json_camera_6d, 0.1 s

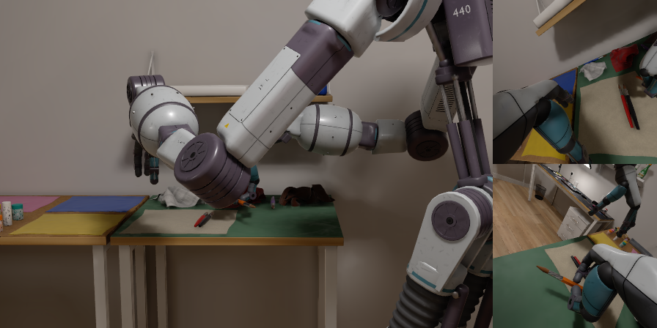R -24 110 1988, 2 99 14, -92 7 -39, 0, tips 24 43 133, 28 69 135, 9 56 78. L -257 26 1889, 1 99 15, 31 14 -94, 119, tips 21 13 152, 30 -130 154, 6 -130 154. Base. Camera 1202, -1 -99 -14
{"right": {"position": [-0.024, 0.110, 1.988], "rotation": [0.398, 0.122, -0.909, -0.917, 0.072, -0.391], "gripper": 0.000, "thumb": [0.024, 0.043, 0.133], "index": [0.028, 0.069, 0.135], "middle": [0.009, 0.056, 0.078]}, "left": {"position": [-0.257, 0.026, 1.889], "rotation": [0.950, -0.054, 0.308, 0.312, 0.138, -0.940], "gripper": 0.119, "thumb": [0.021, 0.013, 0.152], "index": [0.030, -0.130, 0.154], "middle": [0.006, -0.130, 0.154]}, "base": [0.000, 0.000, 0.000]}

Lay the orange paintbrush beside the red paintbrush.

{"right": {"position": [-0.049, 0.111, 1.992], "rotation": [0.291, 0.129, -0.948, -0.957, 0.057, -0.286], "gripper": 0.000, "thumb": [0.025, 0.046, 0.132], "index": [0.028, 0.066, 0.134], "middle": [0.009, 0.056, 0.078]}, "left": {"position": [-0.257, 0.026, 1.889], "rotation": [0.950, -0.055, 0.307, 0.312, 0.139, -0.940], "gripper": 0.119, "thumb": [0.021, 0.013, 0.152], "index": [0.030, -0.130, 0.154], "middle": [0.006, -0.130, 0.154]}, "base": [0.000, 0.000, 0.000]}
